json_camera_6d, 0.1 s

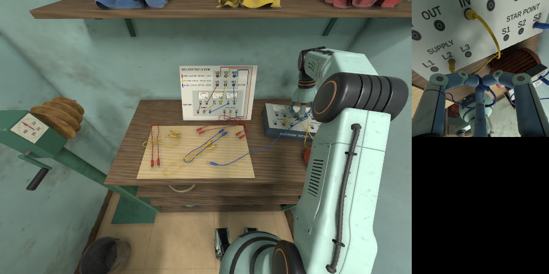R 450 -89 655, 20 82 53, 50 38 -78, 9, tips 0 -12 131, 11 6 132, -12 6 132. Base. Camera 1521, 0 -60 -80
{"arm": {"position": [0.450, -0.089, 0.655], "rotation": [0.841, -0.423, 0.338, 0.502, 0.377, -0.778], "gripper": 0.009, "thumb": [0.000, -0.012, 0.131], "index": [0.011, 0.006, 0.132], "middle": [-0.012, 0.006, 0.132]}, "base": [0.000, 0.000, 0.000]}

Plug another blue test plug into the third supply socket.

{"arm": {"position": [0.459, -0.077, 0.680], "rotation": [0.848, -0.416, 0.328, 0.478, 0.337, -0.811], "gripper": 0.000, "thumb": [0.000, -0.012, 0.131], "index": [0.001, 0.004, 0.124], "middle": [-0.002, 0.004, 0.126]}, "base": [0.000, 0.000, 0.000]}
